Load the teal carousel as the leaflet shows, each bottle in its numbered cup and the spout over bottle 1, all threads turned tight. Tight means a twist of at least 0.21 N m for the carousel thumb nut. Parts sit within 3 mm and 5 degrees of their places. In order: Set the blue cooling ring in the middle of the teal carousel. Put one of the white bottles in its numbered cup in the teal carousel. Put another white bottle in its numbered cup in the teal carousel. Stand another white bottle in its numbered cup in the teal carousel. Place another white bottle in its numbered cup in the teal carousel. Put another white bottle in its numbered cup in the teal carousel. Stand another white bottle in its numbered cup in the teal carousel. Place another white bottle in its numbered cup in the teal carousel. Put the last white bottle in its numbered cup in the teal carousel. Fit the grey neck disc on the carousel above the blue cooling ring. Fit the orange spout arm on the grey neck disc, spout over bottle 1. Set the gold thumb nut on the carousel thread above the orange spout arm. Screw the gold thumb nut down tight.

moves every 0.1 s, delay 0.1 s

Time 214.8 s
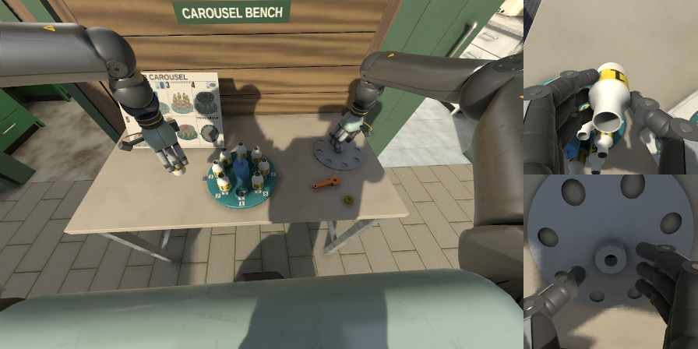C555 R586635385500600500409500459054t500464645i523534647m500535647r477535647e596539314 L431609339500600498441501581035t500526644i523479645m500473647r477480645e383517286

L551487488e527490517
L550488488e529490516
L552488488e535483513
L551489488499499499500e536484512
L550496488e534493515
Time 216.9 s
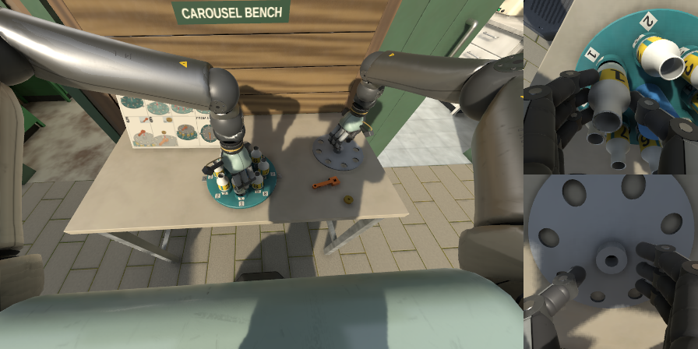C555 R586635385500600500409500459054t500464645i523534647m500535647r477535647e595539314 L480622329501600496440503580035t500526644i523479645m500473647r477480645e416519307

hold
R499500498
R499508499 L501502499t500492499i500504499r500501500
R498516500 L502504499
R498519500 L501506499
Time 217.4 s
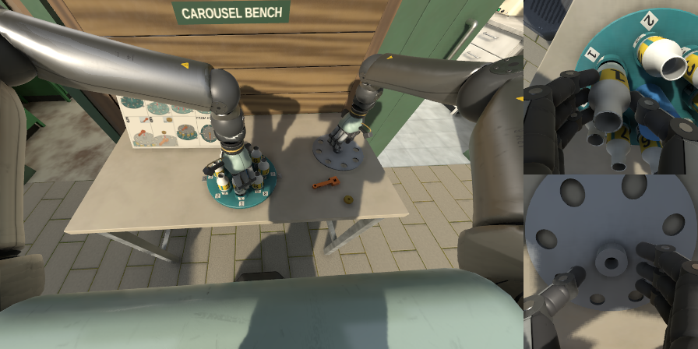C555 R585638385500600500409500459054t500464645i523534647m500535647r477535647e595540314 L480623329501600496440503580035t500526644i523480645m500473647r477480645e416520307

R499517499 L500506499
R499508499 L499506499
R499502498 L499507499
L499508498
L499508498
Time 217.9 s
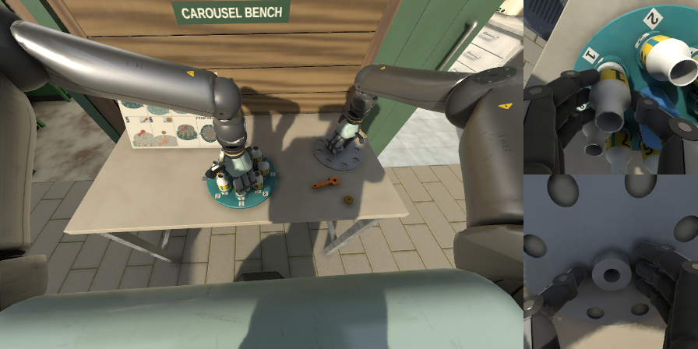C555 R585644385500600500409500459054t500464645i523534647m500535647r477535647e594544315 L480627329501600496440503580035t500526645i523480645m500473647r477481645e417522308

hold
L500501499
R499498498
hold
hold
hold
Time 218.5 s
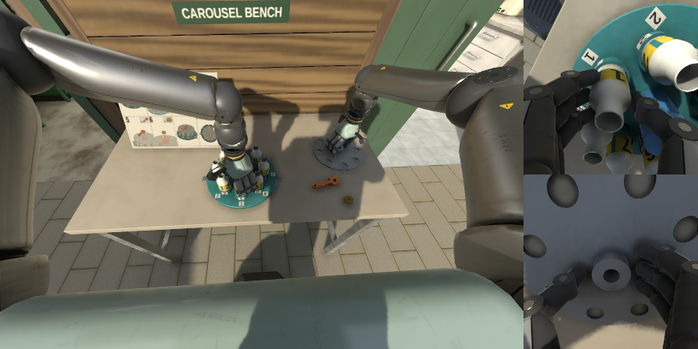C555 R585644385500600500409500459054t500464645i523534647m500535647r477535647e594544315 L480628329501600497440503580035t500526645i523480645m500473647r477481645e417524309

R499500499t500503501i500496500m500496500r500496500 L499503499t500495499i500502500m500506499
Rt500507501i500493500m500493500r500493500 L499506499t500501500i500501500m500501500
Rt500510500i500490500m500490500r500490500 L499506498i500499500m500499500r500499500
Rt500511500i500489500m500489500r500489500 L499504498
Rt500512500i500488500m500488500r500488500 Lt500501500i500498500m500499500r500498500
Rt500513500i500488500m500499500r500488500 Lm500499500r500498500
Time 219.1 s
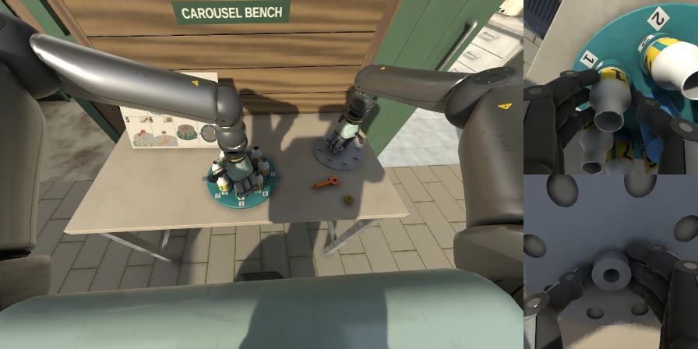C555 R585644385500600500409500459037t500472645i523525647m500526647r477525647e594544315 L480631329501600496440503580038t500528645i523479646m500472647r477480645e417525310

R500500498t500505498i500498499m500496498r500498499 Lt500505500i500495500m500495500r500494500
Rt500515493i500496497m500489496r500496497 L500498499t500509500i500490501m500492500r500489501
Rt500524488i500491495m500480493r500492495 L500489499t500507500i500490501m500494500r500489501
Rt500526487i500489495m500479493r500490495 L498477498m500498500
Rt500527487i500489496m500476493r500491497 L493465497i500496500m500501499e492478489
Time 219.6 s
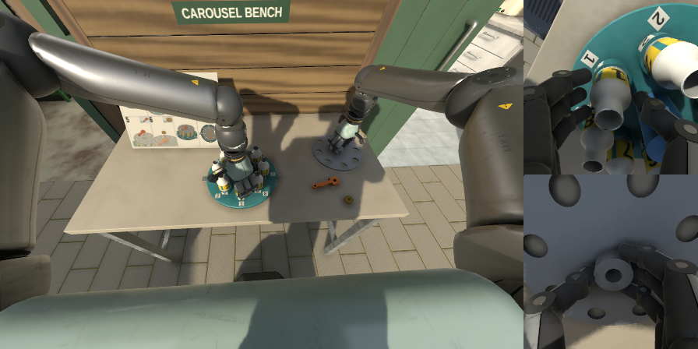C555 R585644385500600500409500459031t500478644i523516645m500527647r477515644e594544315 L481629329501600496440503580051t500534645i523470646m500465647r477470646e417524309

Rt500526488r500495499 L487457496r500498500e486473484
Rm500475493r500498500 L475457494
L464466491500500500500
L454476489501500500500
R498497499 L451486488
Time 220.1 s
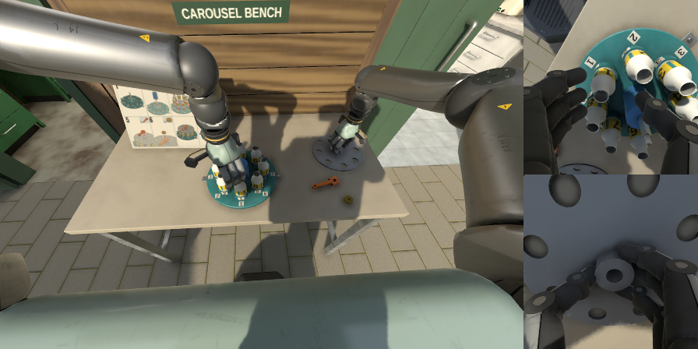C555 R585644385499600500409499459031t500479644i523516645m500527647r477510643e594544315 L470609326501600497440503580052t500536645i523466647m500466646r477466646e405512300

R498489498 L448491488500500501500e461498472
R496478498 L448493488e463500470
R488467495 L448494486501500501500e463505468
R477461490 L448494486e467501464
R465466486 L448494487e472498462
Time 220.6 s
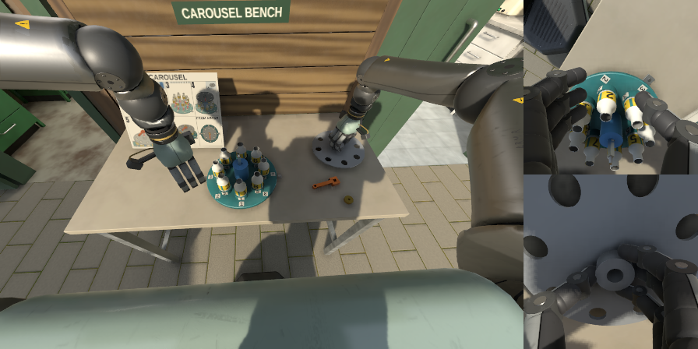C556 R583636384500600500409500459030t500479644i523516645m500528647r477510643e595539314 L443604320501600498440502580052t500536645i523466647m500466646r477466646e382512282

R458475484 L449494487500500501500e473505464
R455481483i500488496m500474492 L451494488e474512467
R453481484 L453495489501500501500e476516468
R454482483e485486503 L463496491e483513476
R454482482e482484503 L475496493
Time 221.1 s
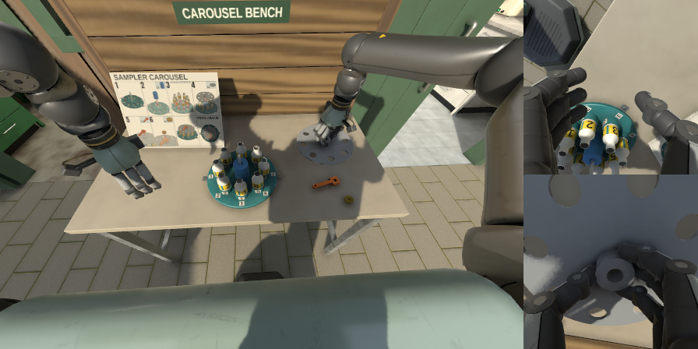C555 R561623377500600500409500459030t500479644i523516645m500528647r477510643e594530313 L416601314501600500441501580052t500536645i523466647m500466646r477466646e367517261

R455482482e479481502 L488497496
R455482483500501501500e477483503 L497499498
R455482484e476486503
R454482483e472483502
R455482483m500473491r500499500e471484501
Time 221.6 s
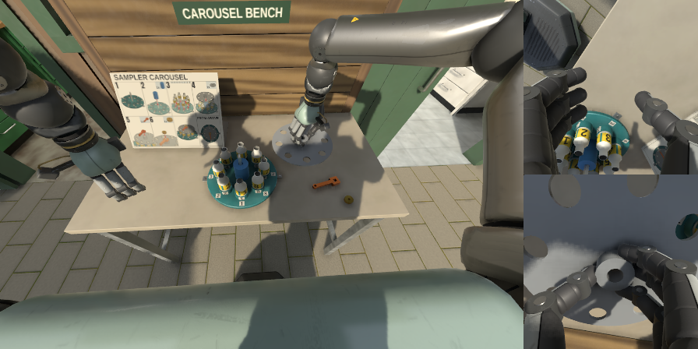C555 R535613368500600501408500460030t500479644i523516645m500528647r477510643e583521314 L409601312501600500441500581052t500536645i523466647m500466646r477466646e363520256

R454481482e471488502
R456482482e469487500
R455482483e466484498
R455482483e465487498
R454481483e465491498
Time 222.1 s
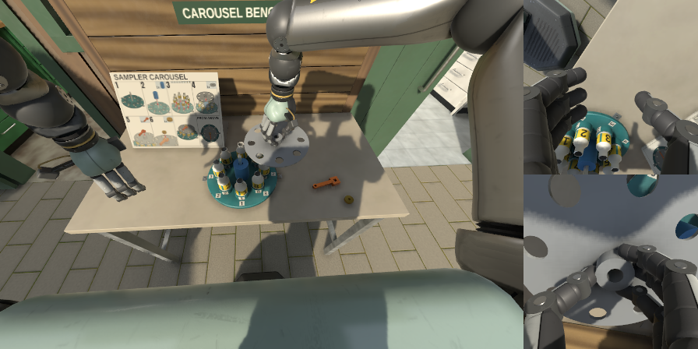C555 R510604359500600501408500460030t500479644i523516645m500528647r477511644e568512314 L409601312501600500441500580052t500536645i523466647m500466646r477466646e364520256

R456483483e465493496
R456485482e462489492
R460498484e465496495
R467512487e471508501
R482520492e483513505
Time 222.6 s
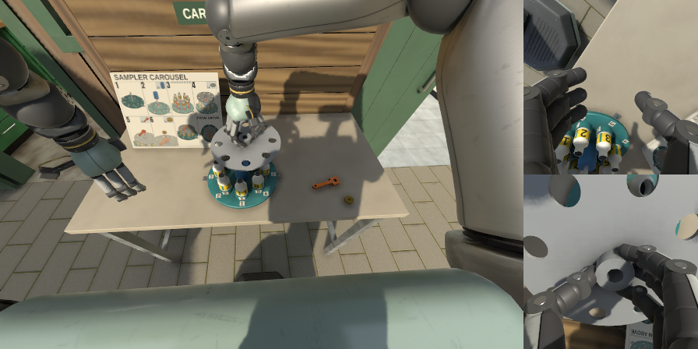C555 R485598351500600501408500460030t500479644i523516645m500528647r477511644e549507311 L409601312501600500441500580052t500536645i523466647m500466646r477466646e364520256

R494520497e494513506
R501511499e498508504
Re499503501
hold
hold
